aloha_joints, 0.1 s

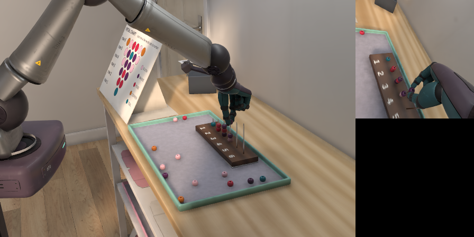R joints -7 42 13 86 33 30 -70, 597 249 98, -1 0 -100, 51 86 0, 3, tips 15 35 125, 16 60 126, 7 45 63, -10 43 56, -22 42 51. Torso joints 690. Camera 521 -921 598, -6 92 -39, 100 4 -5
[-0.125, 0.737, 0.234, 1.493, 0.582, 0.519, -1.219, 0.03, 0.015, 0.035, 0.125, 0.016, 0.060, 0.126, 0.007, 0.045, 0.063, -0.010, 0.043, 0.056, -0.022, 0.042, 0.051, 0.690]

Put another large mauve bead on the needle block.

[-0.119, 0.750, 0.241, 1.496, 0.585, 0.504, -1.231, 0.00, 0.016, 0.046, 0.121, 0.017, 0.050, 0.123, 0.007, 0.045, 0.062, -0.011, 0.042, 0.056, -0.021, 0.042, 0.051, 0.690]
